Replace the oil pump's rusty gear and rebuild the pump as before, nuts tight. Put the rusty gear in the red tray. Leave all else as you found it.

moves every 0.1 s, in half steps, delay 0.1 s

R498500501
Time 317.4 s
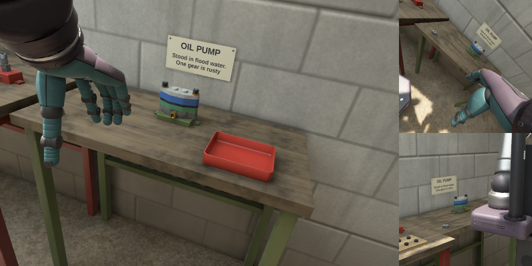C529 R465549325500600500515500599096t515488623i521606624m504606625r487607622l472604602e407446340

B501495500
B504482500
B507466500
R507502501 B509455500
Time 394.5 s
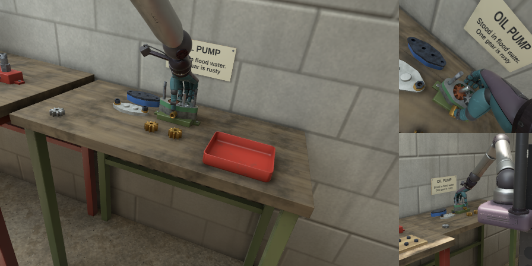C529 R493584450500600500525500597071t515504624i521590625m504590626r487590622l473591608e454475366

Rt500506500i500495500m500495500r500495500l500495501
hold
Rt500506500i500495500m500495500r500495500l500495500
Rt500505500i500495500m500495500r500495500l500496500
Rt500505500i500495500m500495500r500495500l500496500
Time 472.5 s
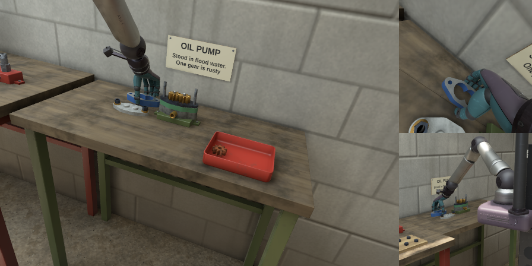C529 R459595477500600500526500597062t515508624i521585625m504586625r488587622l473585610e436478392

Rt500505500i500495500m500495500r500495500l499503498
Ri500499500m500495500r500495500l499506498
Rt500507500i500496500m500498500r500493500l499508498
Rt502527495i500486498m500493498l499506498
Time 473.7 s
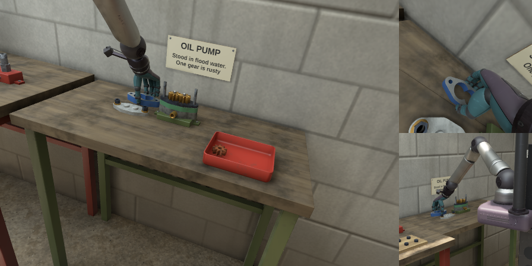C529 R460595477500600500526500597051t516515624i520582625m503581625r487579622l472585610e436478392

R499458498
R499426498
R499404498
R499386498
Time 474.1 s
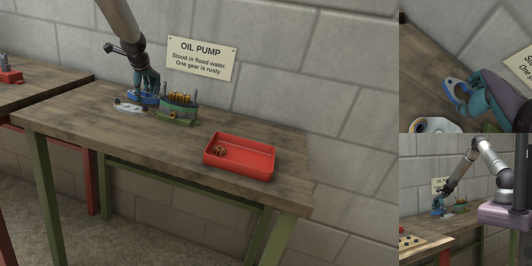C529 R459590477500600500526500597051t517515624i520582625m503581625r487578621l472585610e435475391

R499382498t502549480r501493499l500501500
R503380496
R509384492
R530400476t501549481l500501500
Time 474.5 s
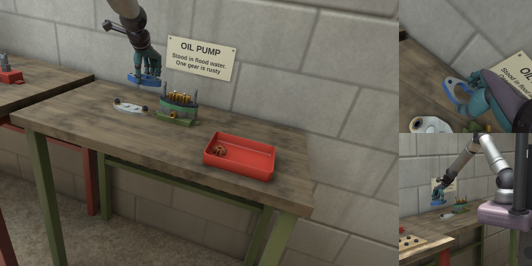C529 R459573477500600500526500597051t516515624i520582625m503581625r487578621l472586610e430465386

R555420455500498500500
R580450435
R597472423500496500500
R603488417
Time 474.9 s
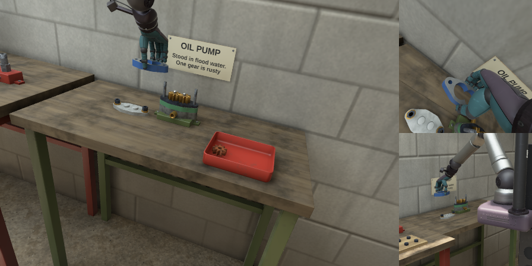C529 R466560471500600500525500597051t515515624i520582625m503581625r487579622l472587610e430459377

R604494416500496500500
R603496417
R597498420
R575508437500498500500
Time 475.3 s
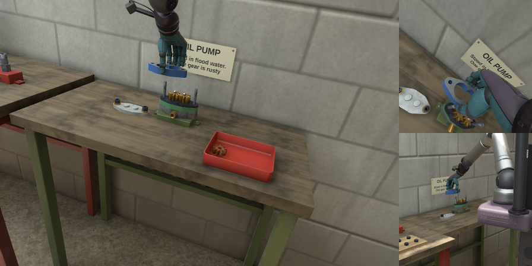C529 R483559458500600500523500597051t515515624i520582625m503581625r487579622l472587610e440460367

R550520458
R524518477
hold
hold
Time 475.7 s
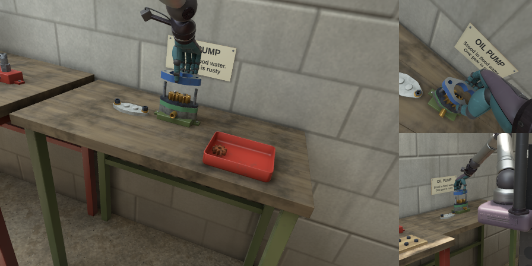C529 R493562450500600500523500597051t515515624i520581625m503581625r487579622l472587610e447463361

hold
hold
R497502499
R496508497500502500500t501549481i501470493l500501500
hold
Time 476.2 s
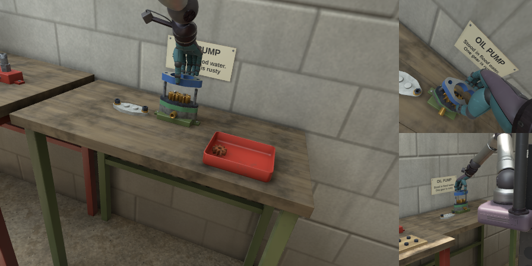C529 R494562450500600500523500597051t515515624i520582625m503581625r487579622l472587610e447464361

R496502497
hold
R497496499
hold
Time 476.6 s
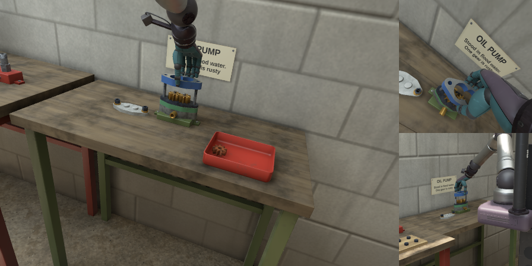C529 R493564450500600500523501597051t513515624i522581625m504581625r487580622l472587610e447464361

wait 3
R497494499
hold
hold
R496494497500502500500t504549481m501483496r501493499
R496492497501506502500
R496492497501508502500
R497492499500508500500
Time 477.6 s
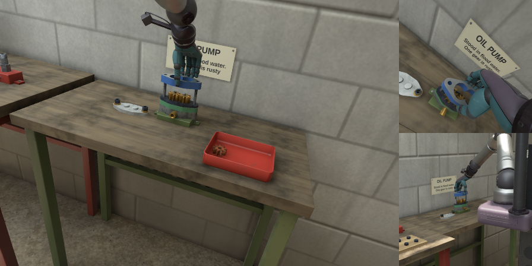C529 R493564450499600500525500597051t513515624i522581625m505581625r488580622l472587610e447464361

R497494499
hold
Rt505549481
hold
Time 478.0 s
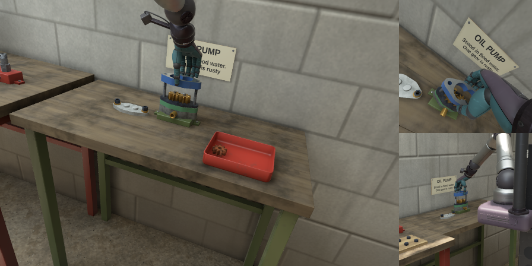C529 R493563450499600500528501596051t514515624i522581625m505581625r488580622l472587610e446463362

hold
R498496497502502499500
hold
hold
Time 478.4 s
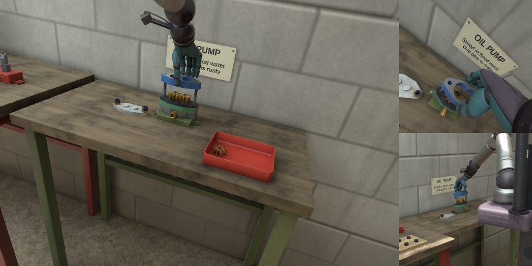C529 R493563450499600500528500596051t514515624i522581625m505581625r488580622l472587610e446463362

R499496498500502500500t506549481i498470493
hold
hold
hold
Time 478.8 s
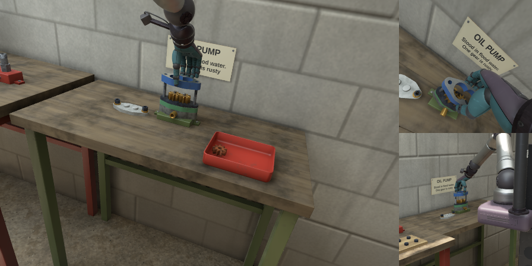C529 R493564450499600500529500596051t516515624i521581625m505581625r488579622l472587610e446463362

R499494498500498500500
R499494498500496500500
R499494498500494500500
R499494498500492500500
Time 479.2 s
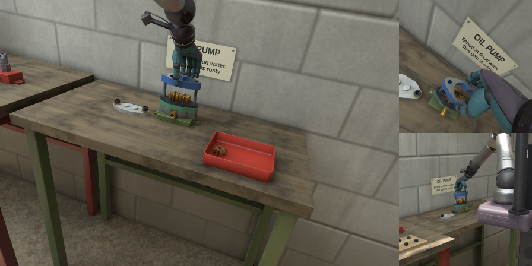C529 R493564450499600500528500596051t516515624i521581625m505581625r488579622l472587610e446463362

hold
hold
hold
hold
R496502497
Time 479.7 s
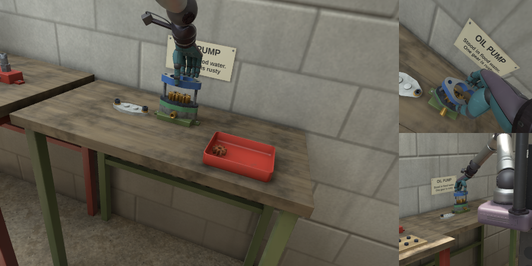C529 R494563450499600500525501597051t516515624i521581625m505581625r488579622l472587610e447464361

R496506497
R496506497
R499502498
hold
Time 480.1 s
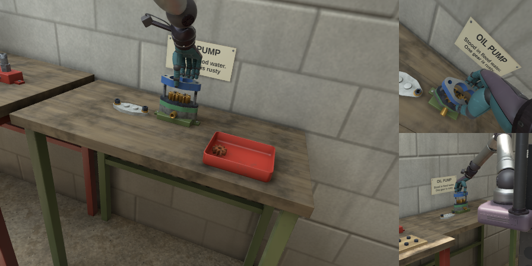C529 R493565450499600500525501597051t516515624i521581625m505581625r488579622l472587610e447465362

hold
hold
R497502499
R497512499t503549480r500493499
R497526499500498500500
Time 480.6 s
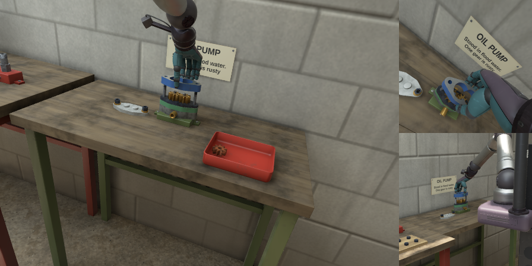C529 R494566450499600500525501597051t516515624i521581625m505581625r488579622l472587610e448465362

R497532499
R499526498
hold
hold
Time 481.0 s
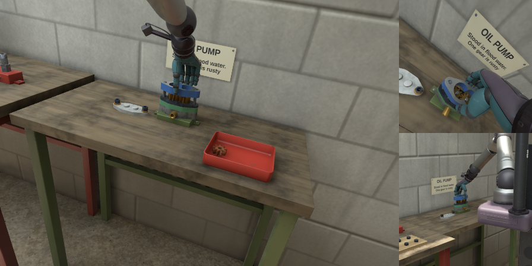C529 R494571450499600500524501597051t516515624i520582625m505581625r487579622l472587610e450468362

hold
hold
R496506497
R496516497
R496522497
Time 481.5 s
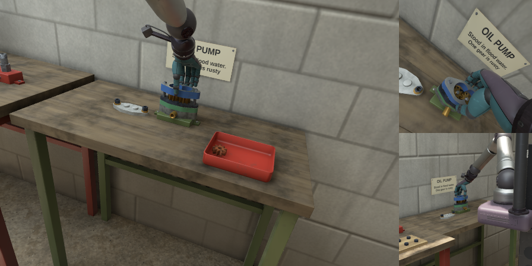C529 R494572450499600500524501597051t516515624i520582625m505581625r487579622l472587610e450468362

R496520497
R499518498
R499516498t502549481
R499512498
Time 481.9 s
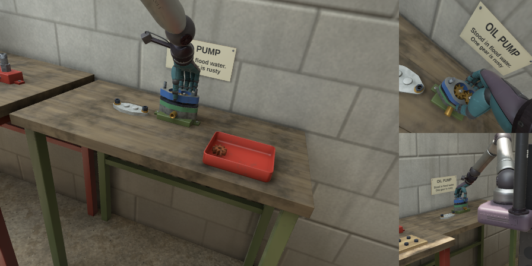C529 R493576450499600500524501597051t516515624i520582625m505581625r487579622l472587610e452471363

hold
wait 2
R496500497t500527494i500484498m500491498r500497500
Rt501500500i500499500m500499500r500499500
Rt500498500i500502500m500502500r500502500l500502499
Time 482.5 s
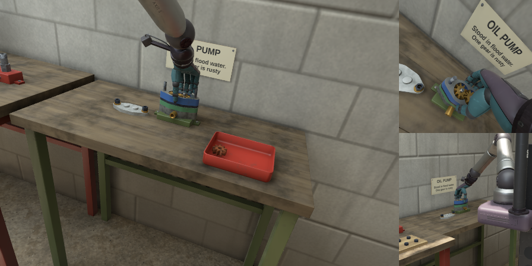C529 R493577450499600500524501597052t515514624i521582625m504581625r487579622l472587610e453472363

Rt500496500i500504500m500504500r500504500l500504499
Rt500488499i500510500m500511500r500511500l500510496
Rt500487499i500513500m500512500r500511500l500509496
Rt500493500i500507500m500506500r500506500l500505498
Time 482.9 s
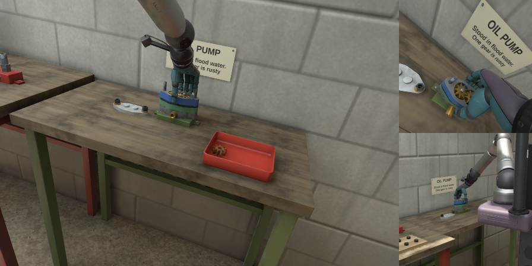C529 R493578450499600500524501597068t515506624i521589625m504589626r487587622l472594607e453472363

Rt499500500i500498500m500498500l500499501
R499484498i500494500l500496502
R499462498t500503500l500494502
R487436501l500497501
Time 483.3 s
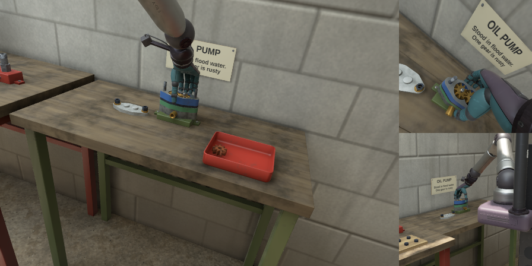C529 R493577450499600500524501597072t515503624i521590625m504590626r487590622l472594608e453472363

R467416502499502498500
R435420507501504497500
R398444511500506500500
R371472515500506500500
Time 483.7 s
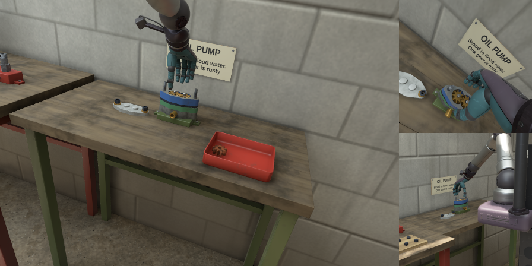C529 R488565450500600500525500597070t515504624i521589625m504589626r487590622l473589609e446464362

R358490517500506500500
R359506515499508498500
R364522514500508500500
R387546511
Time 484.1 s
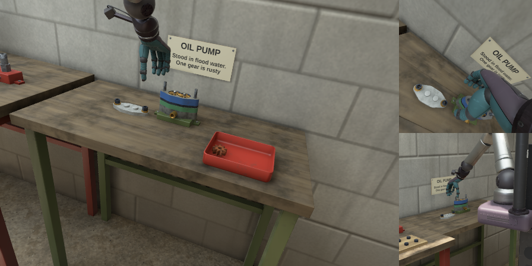C529 R466564454500600500529500596070t515504624i521589625m504589626r487590622l473589609e434454366

R418574509500504500500
R452586504
R478580501
R490558499
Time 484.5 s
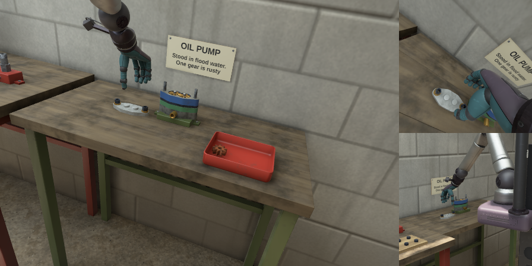C529 R453575455500600500531501595070t515504624i521589625m504589626r487590622l473589609e428455374

R496532497
hold
hold
R499500498
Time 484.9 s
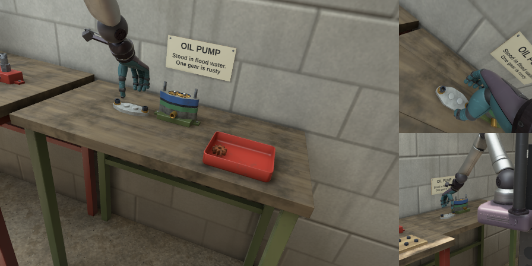C529 R453581455500600500531500595070t515504624i521589625m504589626r487590622l473589609e431459377

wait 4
R502500499
hold
hold
R499498498
hold
hold
Ri501501500
Rt500496501i501505501m500503500r500493499l500501500
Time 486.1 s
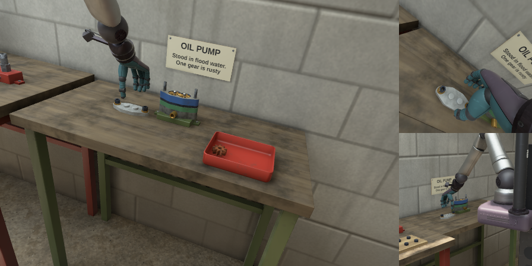C529 R453581455500600500531500595070t515504624i521589625m504589626r487590622l473589609e431459377

Rt500490500i502510500m501508500r501471490l502483502
Rt500486499i502511500m501514500r502453467l506458489
Rt500488498i502511498m502514499r503460452l507450464
Rr501481459l503470451
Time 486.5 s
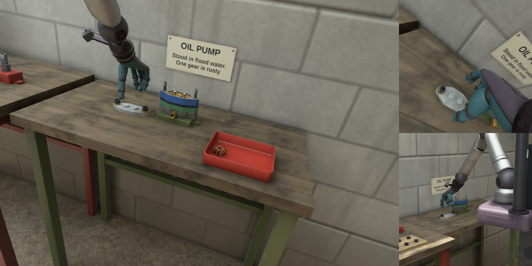C529 R453581455500600500531500595093t515492624i523601626m505600626r489550601l477557606e431459377

Rm501504500r501496479l500492466
Rl500501486
Rr500500498
Rr500500498l501500498
Rr500500498l501500498
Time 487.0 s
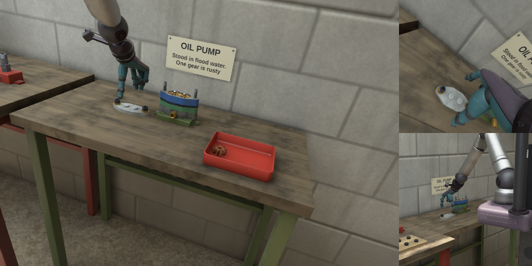C529 R453581455500600500531500595096t515488623i523601626m506606626r490540569l479538563e431459377

Rr500500498
Rr500500498l500500499
hold
Rl500501499
hold
R499504498t500510502i500494500m500492500l500501499
R501520497i500491500m500488500
R501540497t500509501m500489499
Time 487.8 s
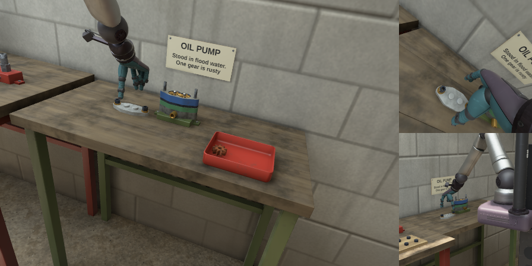C529 R453581455500600500531500595093t515492624i523598626m506602626r490540566l479539560e431459377

R501558497t500505500i500499499m500496500
R501564497t500504500i500499500m500496500
R501560497t500502500m500498500
R501548497t500512501i500493501m500492500r500500498l500500498
